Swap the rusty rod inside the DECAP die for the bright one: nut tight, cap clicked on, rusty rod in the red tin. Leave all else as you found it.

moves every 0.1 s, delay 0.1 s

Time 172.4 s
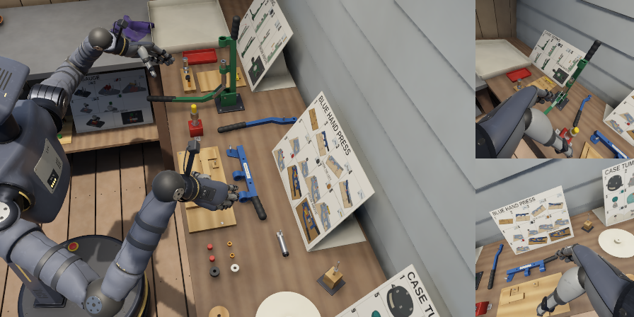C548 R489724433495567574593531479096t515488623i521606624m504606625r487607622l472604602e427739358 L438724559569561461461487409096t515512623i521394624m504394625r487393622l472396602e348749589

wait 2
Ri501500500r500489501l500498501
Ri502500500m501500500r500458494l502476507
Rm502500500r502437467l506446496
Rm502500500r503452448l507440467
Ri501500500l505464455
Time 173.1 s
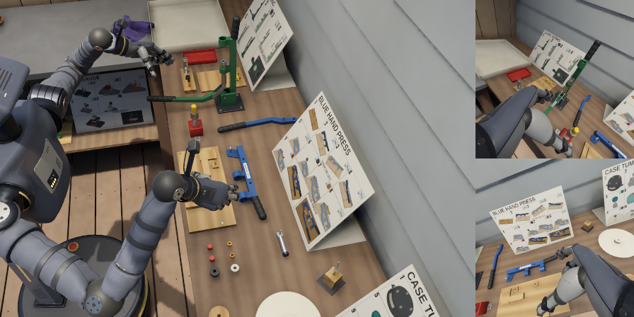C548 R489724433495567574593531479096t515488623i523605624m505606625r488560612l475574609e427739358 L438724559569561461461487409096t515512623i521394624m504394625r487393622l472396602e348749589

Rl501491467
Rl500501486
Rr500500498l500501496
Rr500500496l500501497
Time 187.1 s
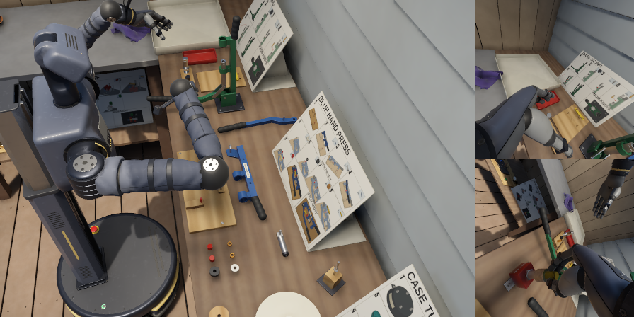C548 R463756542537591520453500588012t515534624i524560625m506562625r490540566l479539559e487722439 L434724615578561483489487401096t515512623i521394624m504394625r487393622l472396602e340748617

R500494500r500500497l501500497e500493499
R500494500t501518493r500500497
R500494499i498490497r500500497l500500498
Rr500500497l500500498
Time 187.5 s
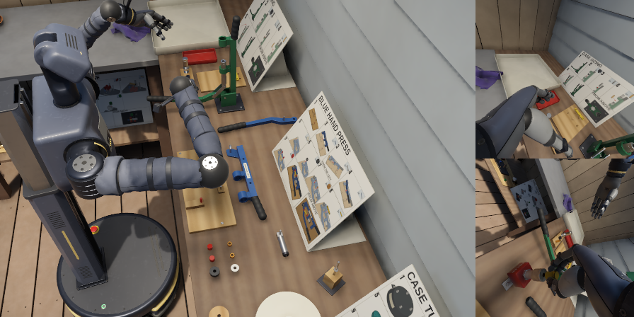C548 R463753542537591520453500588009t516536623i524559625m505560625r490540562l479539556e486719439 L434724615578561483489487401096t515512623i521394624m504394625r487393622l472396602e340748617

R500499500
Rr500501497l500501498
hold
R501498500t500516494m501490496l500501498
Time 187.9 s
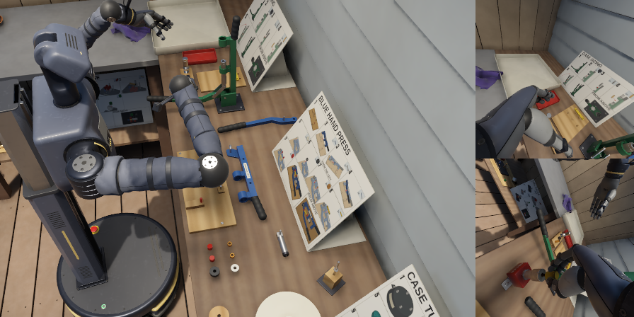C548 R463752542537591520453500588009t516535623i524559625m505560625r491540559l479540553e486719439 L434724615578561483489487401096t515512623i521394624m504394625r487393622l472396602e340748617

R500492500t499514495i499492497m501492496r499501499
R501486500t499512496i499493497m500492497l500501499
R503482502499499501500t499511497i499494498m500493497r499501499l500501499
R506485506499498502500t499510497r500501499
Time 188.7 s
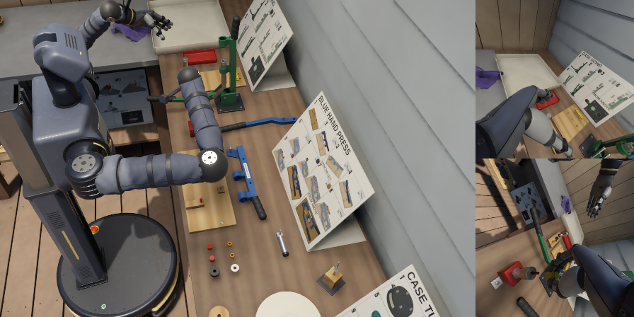C548 R468751548534592519450500587010t514534624i524558625m507560626r490543556l478542551e486720444 L434724615578561483489487401096t515512623i521394624m504394625r487393622l472396602e340748617

R523545523499497502500t501512496i499495498m499492497e497525519
R520543522499497502500t501514496i499494498e496521518
R515538515499498501500e496520513
R508533508500498501500
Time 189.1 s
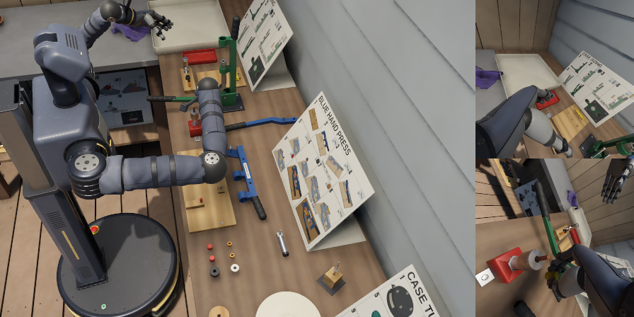C548 R478771558529594518446500584010t514534624i524558625m506560626r490543556l478542551e485731452 L434724615577561483489487401096t515512623i521394624m504394625r487393622l472396602e340748617

R503525503t501510497i498495499m500493497
R501518501t501508498i499497499m500494498
R500509500t500503499i500499499m500498499
R500504500t500499500i501500500m500501500
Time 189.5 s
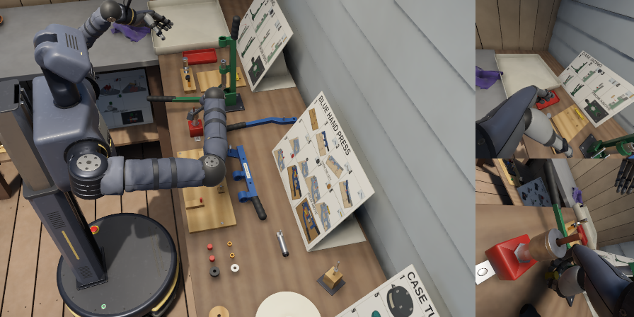C548 R480782561528594519445500583010t515534624i524558625m506560626r490543556l478542551e484738454 L434724615577561483489487401096t515512623i521394624m504394625r487393622l472396602e340748617

R500501499t500498500i500502500m500502500
Rt500497500i500503500m500503500
Rt500496500i500504500m500504500
R500500500t500490500i500511500m500511499r500498504l500498504
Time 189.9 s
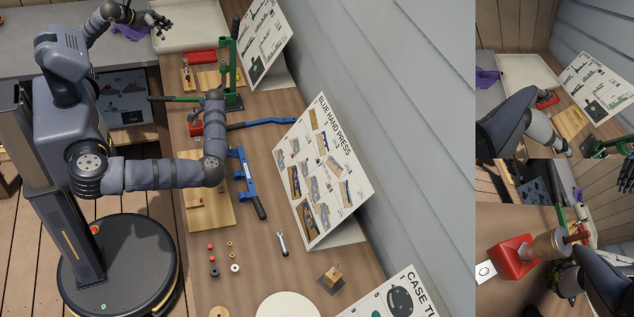C548 R480783561528594519445500583015t515532624i524560625m506563626r490543556l478542551e484738454 L434724615578561483489487401096t515512623i521394624m504394625r487393622l472396602e340748617

Rt500491500i500510500m500509499r500499503l500499503
Ri499507500r500498506l501498505
Rr500499504l500500503
R500498500r500500504l500500503
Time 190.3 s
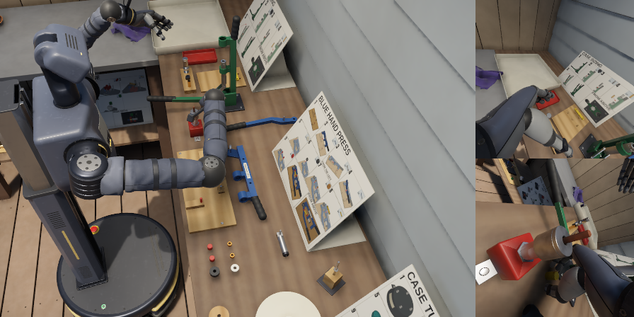C548 R480783561528594519445500583035t515522624i524571625m506573625r490541560l478540555e484738454 L434724615578561483489487401096t515512623i521394624m504394625r487393622l472396602e340748617

R500491500i500501500r500500502l500500502
R500483500r500500502
R500476500r500500502l501500501
R500473500r500500502l501500501
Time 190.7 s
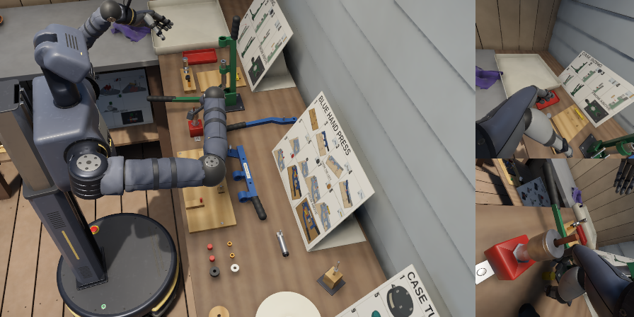C548 R480780561528594519445500583036t515521624i524572625m506573625r490541564l478540558e484737454 L434724615577561483489487401096t515512623i521394624m504394625r487393622l472396602e340748617

R500476500r500499501
R500481500l500499501
R500490500
R500497500e500495500
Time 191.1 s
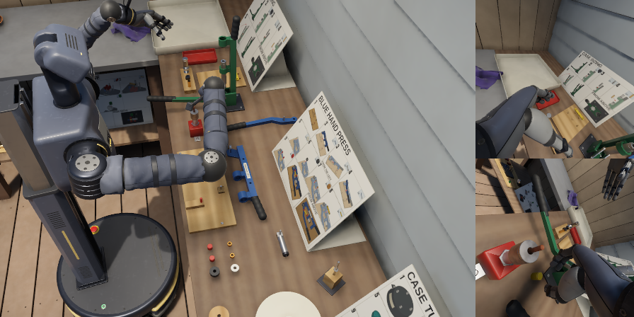C548 R480770561528594519445500583036t515521624i524572625m506573625r490540566l479539559e484732454 L434724615578561483489487401096t515512623i521394624m504394625r487393622l472396602e340748617

hold
R500500499
hold
Rt500496501i499505502m500495498
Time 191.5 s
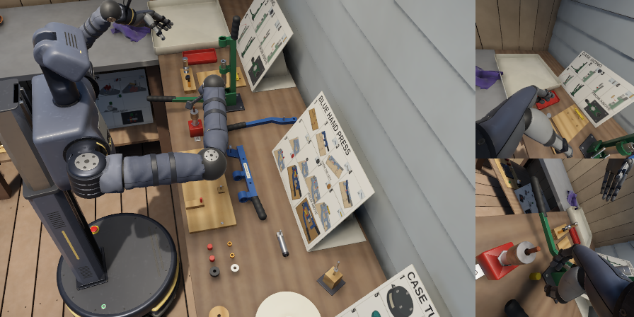C548 R480769561528594519445500583036t515521624i524572625m506573625r490540566l478539559e484731454 L434724615578561483489487401096t515512623i521394624m504394625r487393622l472396602e339748617

Rt500486502i497516502m499483487
Rt500475500i495525500m500472467
Rt500473498i494525497m501479459
Rt501481497i495516496m501491467
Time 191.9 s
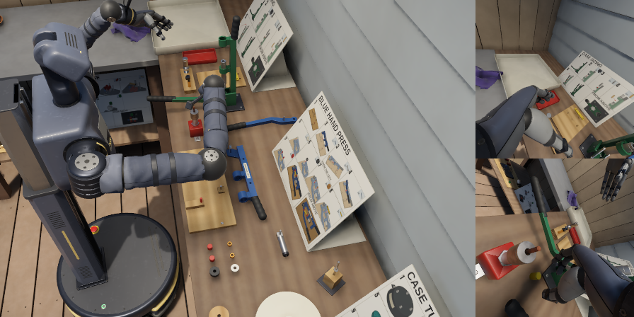C548 R480769561528594519445500583049t514507626i521589627m505553608r490540566l478539559e484731454 L434724615577561483489487401096t515512623i521394624m504394625r487393622l472396602e339748617

Rm501498486
Rm500499494
Rm500500497
R500498500500502500500t500503501i499497500
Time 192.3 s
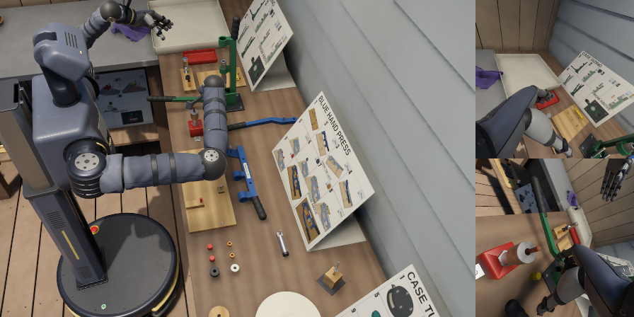C548 R480769561528594519445500583069t515488623i516601625m506543577r490540566l478539559e484731454 L434724615578561483489487401096t515512623i521394624m504394625r487393622l472396602e339748617

R499488500501513502500t500511501i499489500
R499477500502525504500
R498471499504534505500t500512500i500494499
R496471497505539505500t499511500i500491500
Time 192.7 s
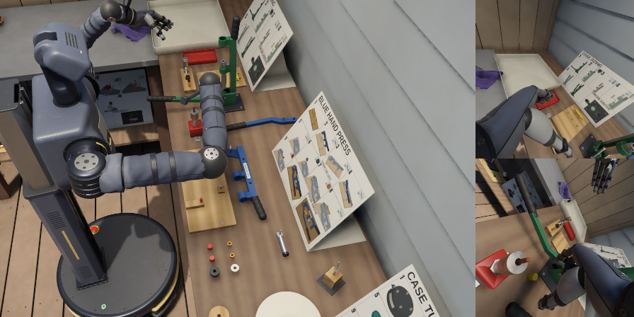C548 R480764560529595515462497592054t515498625i515590626m506544574r490540566l479539559e485727454 L434724615577561483489487401096t515512623i521394624m504394625r487393622l472396602e339748617

R494473496505540506500t499512500i500489500
R492475494504539506500t500512500i500490500e497478509
R488478489504538506500t500510500e495477513
R484481484504538506500t500508500i500495500e495480512
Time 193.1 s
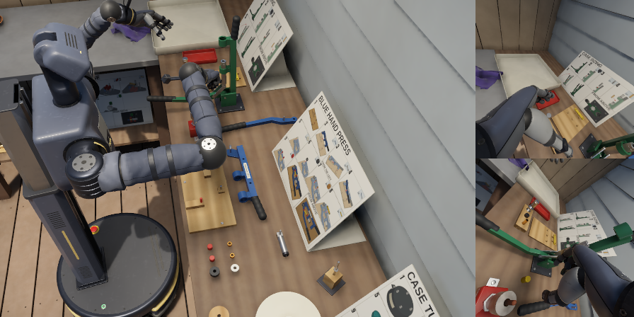C548 R478752558526596505519490598035t515512625i515579626m506544574r490540566l479539559e484717455 L434724615577561483489487401096t515512623i521394624m504394625r487393622l472396602e340748617

R482488482504538506500t500501499i500494499e494484516
R482495482504538505500t501511498i502484497m500500498r500501498l500501498
R484501483504539506500t500502500i500496500m500500501r500501500l501500500e491490523
R485503485503541506500t501512498i501490498m500500499r500500499l501500499e487475523
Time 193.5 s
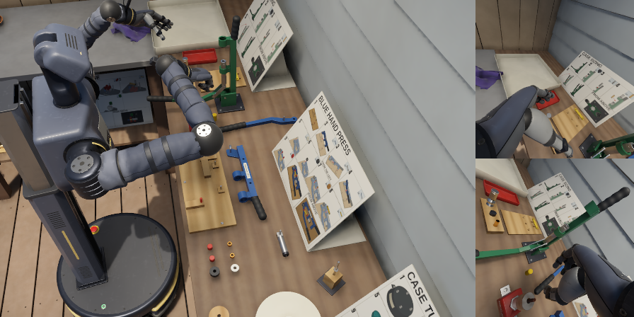C548 R471747550519598499569487571022t515520624i516570625m506543573r490540565l478539559e482711462 L434724615578561483489487401096t515512623i521394624m504394625r487393622l472396602e340748617

R488507487503541507500t500496501i499507501m500500501r500500501l500500501e482463523
R490510489503542507500l500500501e480463522
R493514491504542506500r500500501e481477523
R496516494504540506500e485490521
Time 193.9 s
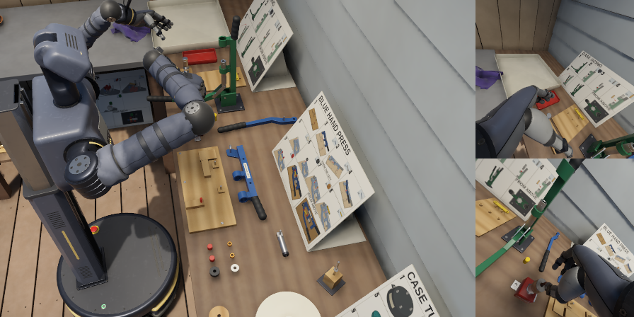C548 R465749545508600497598493517020t515522624i515571625m506543574r490541565l479539559e475698471 L434724615578561483489487401096t515512623i521394624m504394625r487393622l472396602e340748617

R499519497503530505500e492503517
R500520499501518503500t500506500i500496500
R500519499500508502500
R500515499t500506500i500496500
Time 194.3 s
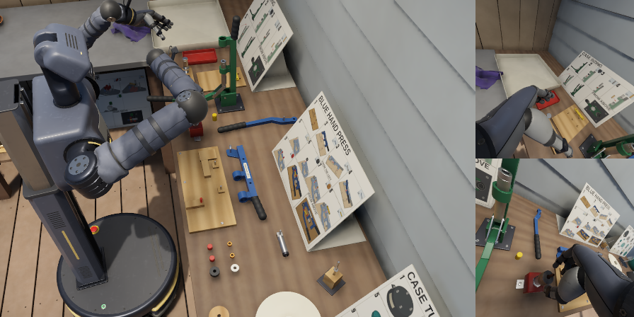C548 R464757543500600500596500472022t515521625i515573625m506543574r490540566l479539560e471698478 L434724616578561483489487401096t515512623i521394624m504394625r487393622l472396602e340748617

R500510500t500504500i500496500
Rt500499500i500496500
R500500500t500507498i500494498m500500499l500500499
Rt501515496i501487496m500500497r500500497l500500497
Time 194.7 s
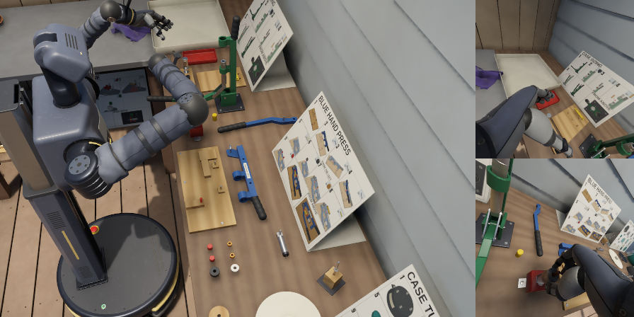C548 R464762543500600499595500470016t515525625i515568625m506543574r490540566l479539560e472701479 L434724615578561483489487401096t515512623i521394624m504394625r487393622l472396602e340748617

R500500500500497500500m500500497l501500497
R500499500501479500500t502514496i502488497m500500497r500500497
R500499500501459500500m500500497r500500497l501501498
R500499499500449500500t501513497m500500497l500500498e520505460
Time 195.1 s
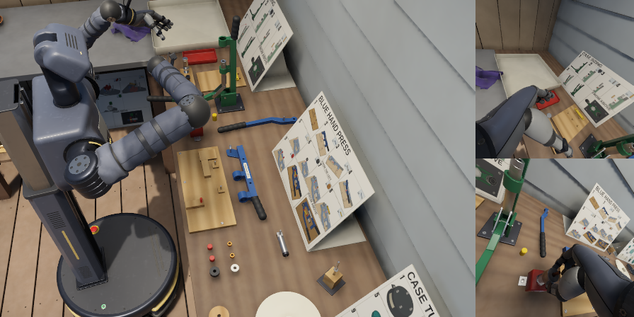C548 R464762543500600500600500491013t515528624i515567625m506543570r490540563l479539556e473700476 L434724616578561483489487401096t515512623i521394624m504394625r487393622l472396602e340748617

R500499500500448500500m500500497r500500497l500500498
R500500500501448500500m500500497r500500497l500500498
R499500500501448500500t500516496i502484496m500500497l500501498
R499500500500449500500t501519494i503481494m500500497r500501497l500501498
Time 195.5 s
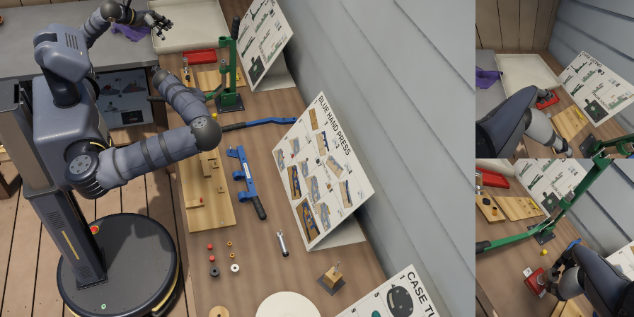C548 R464762543500600500583500556013t516528624i515567625m506544567r490540560l479539554e481703458 L434724615578561483489487401096t515512623i521394624m504394625r487393622l472396602e340748617

R500500500500450501500t500516495i503483495m500500497l500501498
R500500500500453501500t500511497i502487497m500501498
R499500500501457500500t500512496i502486496r499501499l500501499
R499500500501458500500t500516495i503482495
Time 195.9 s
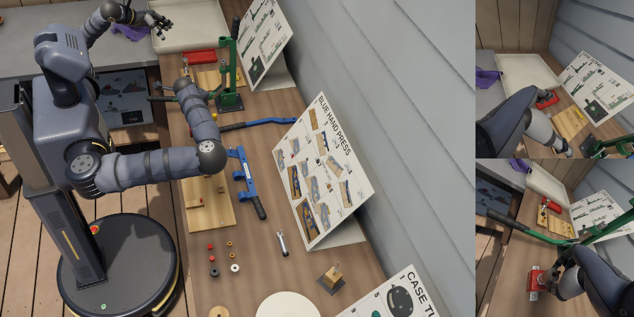C548 R464762543500600499516501599013t515528624i515568625m506544563r490541557l478541551e485710443 L434724615577561483489487401096t515512623i521394624m504394625r487393622l472396602e340748617

R499500500500458500500t501515495i503483495r500501499e502517501
R500500500500458500500t501513496i503486496m500501500r500502499e501516509
R499500500500455500500t501517495i503483495
R499500499500452500500t501514496i502485496
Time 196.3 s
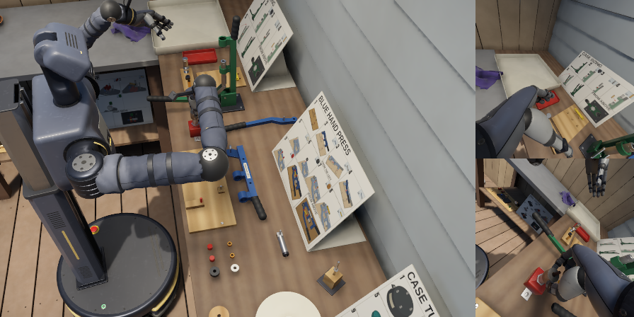C548 R464762543500600500455500589013t515528624i515567625m506545563r490543556l478541551e486718444 L434724615578561483489487401096t515512623i521394624m504394625r487393622l472396602e339748617

R499500499500449500500i502486496
R499500500500448500500e491506545
R499500500499448500500t501513497
R499500499499447499500t502517495i503483495e483488549 Le500501501
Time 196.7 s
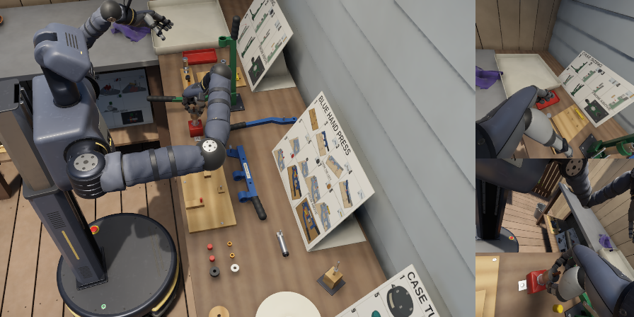C548 R464762543500600500406499534013t515528624i515567625m506545563r490543556l478542551e484725459 L434724615577561483489487401096t515512623i521394624m504394625r487393622l472396602e340748617

R499500499500447499500t502521494i503480494e480474548
R499500499500449499500t502520494i502483494e477473544
R500500499499466499500t501508498i501493498
R500499500499489499500t499500500i500501500
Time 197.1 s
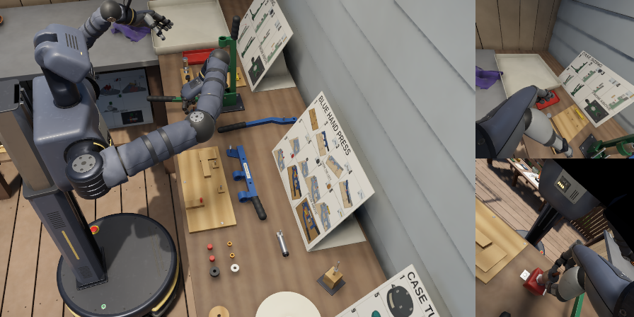C548 R464762543499600501408499461014t515527624i515565624m506545563r490543556l478542551e475717478 L434724616577561483489487401096t515512623i521394624m504394625r487393622l472396602e340748617

R501499500499516499500t499498500i500503500
R501500500500539499500t499498500i500504500e518501469
R501500499500550499500t499497500i500503500
R501500498500552499500t500498500i500501500e520495449
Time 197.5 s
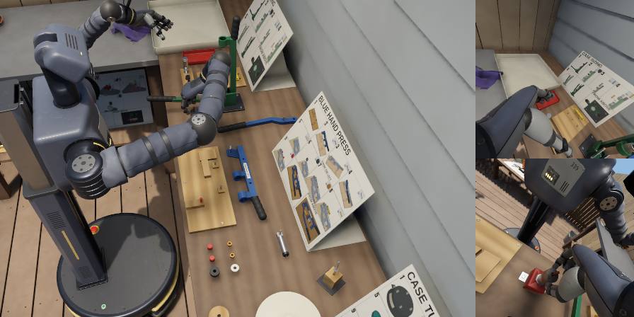C548 R464762544500600500400500492018t515524624i515570625m506545563r490543556l478542551e477717475 L434724616578561483489487401096t515512623i521394624m504394625r487393622l472396602e340748617

R501500499500553500500t500497500i500501500m500499504r500499502l500499501
R500499500501553500500i500502501m500499506r500498506l501498505e511485451
R500500500501552500500m500500506r500499504l500499504
R500499499501550500500m500500506r500497504l500499503
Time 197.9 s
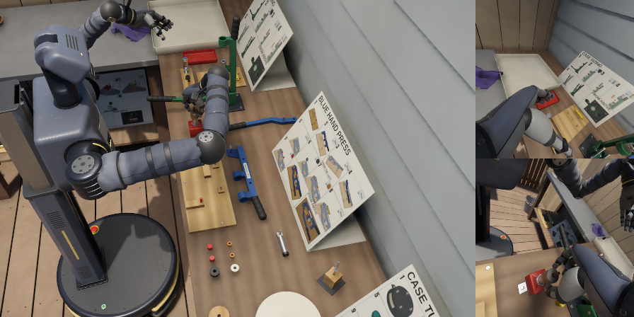C548 R464762544500600499424501564022t514521624i515572625m506544568r490542560l479540554e484713455 L434724615577561483489487401096t515512623i521394624m504394625r487393622l472396602e340748618

R500499499501546500500t501500500m500499505r500498504l500500502e493455476
R500499500501541499500m500499504
R500500500501538499500l501500502e478441500
R499500500501534500500r500500502
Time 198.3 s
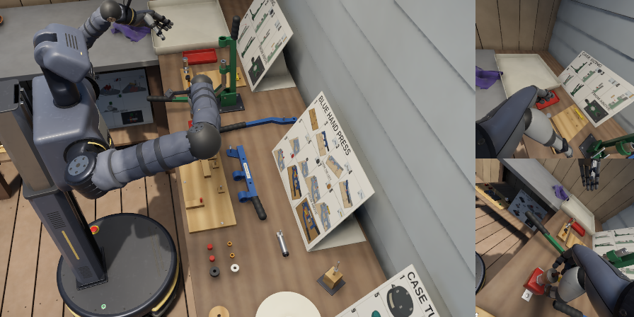C548 R464762544500600499479501598022t515521624i515573626m506543574r490540564l478540557e482696444 L434724615578561483489487401096t515512623i521394624m504394625r487393622l472396602e340748617

R500499499500531500500l500500502
R500500499500529500500r500501501l500500502
R500500499500530500500r500501501e478474517
R499500500500534500500e497499511
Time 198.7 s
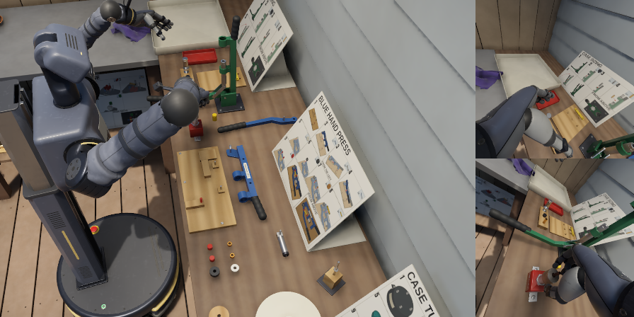C548 R464762543500600500525500597022t515521624i515573626m506543574r490540566l478539559e468673451 L434724615578561483489487401096t515512623i521394624m504394625r487393622l472396602e340748617

R500499501500538500500e506511512
R501499501500543500500
R501500501500548500500
R499500501500551499500e493509537
